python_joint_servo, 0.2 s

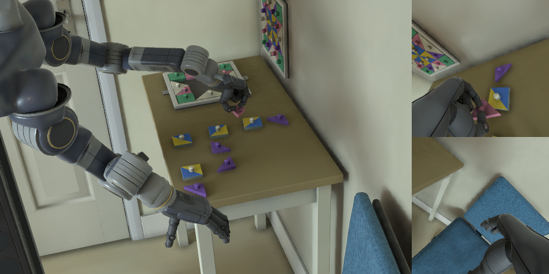R joints -36 36 91 133 -4 -112 -64, 342 -319 92, 0 0 -100, 100 0 0, 96, tips 15 -12 123, 21 106 124, 4 106 125, -13 107 122, -28 104 102. L joints 46 59 -83 90 22 -81 69, 577 242 51, 4 1 -100, -89 -45 -4, 1, tips 18 -34 106, 19 -56 108, 6 -44 73, -10 -41 65, -22 -39 59. Torso joints 528. Base. Camera 226 -1346 1001, 13 83 -54, 97 -21 -9
right.servo_j([-0.634, 0.621, 1.591, 2.315, -0.069, -1.948, -1.111])
right.gripper.move(0.096)
right.move_thumb(0.015, -0.012, 0.123)
right.move_index(0.021, 0.106, 0.124)
right.move_middle(0.004, 0.106, 0.125)
right.move_ring(-0.013, 0.107, 0.122)
right.move_little(-0.028, 0.104, 0.102)
left.servo_j([0.799, 1.021, -1.440, 1.576, 0.380, -1.412, 1.198])
left.gripper.move(0.001)
left.move_thumb(0.018, -0.034, 0.106)
left.move_index(0.019, -0.056, 0.108)
left.move_middle(0.006, -0.044, 0.073)
left.move_ring(-0.010, -0.041, 0.065)
left.move_little(-0.022, -0.039, 0.059)
torso.move(0.528)
base.move(0.000, 0.000, 0.000)

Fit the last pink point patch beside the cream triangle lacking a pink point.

right.servo_j([-0.636, 0.621, 1.593, 2.315, -0.068, -1.946, -1.111])
left.servo_j([0.867, 1.023, -1.421, 1.545, 0.364, -1.444, 1.229])
left.gripper.move(0.000)
left.move_thumb(0.018, -0.035, 0.106)
left.move_index(0.019, -0.054, 0.107)
left.move_ring(-0.010, -0.040, 0.064)
left.move_little(-0.021, -0.039, 0.058)
